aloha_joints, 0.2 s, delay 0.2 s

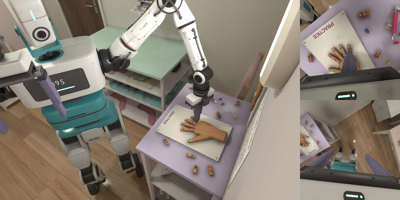R joints 151 9 -114 75 -30 99 -122, 372 -26 422, 0 0 -100, 0 -100 0, 128. L joints -15 137 -45 114 144 -28 168, 257 539 45, 0 0 -100, -23 97 0, 0. Torso joints 378. Base. Camera 751 183 739, -70 18 -69, 32 94 -9
[-0.256, 2.394, -0.794, 1.990, 2.519, -0.496, 2.930, 0.00, 2.635, 0.150, -1.983, 1.313, -0.526, 1.719, -2.131, 1.00, 0.378, 0.000, 0.000, 0.000]

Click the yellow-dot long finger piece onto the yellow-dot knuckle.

[-0.316, 2.351, -0.772, 1.967, 2.502, -0.458, 2.942, 0.00, 2.629, 0.136, -1.983, 1.296, -0.527, 1.724, -2.133, 1.00, 0.378, 0.000, 0.000, 0.000]
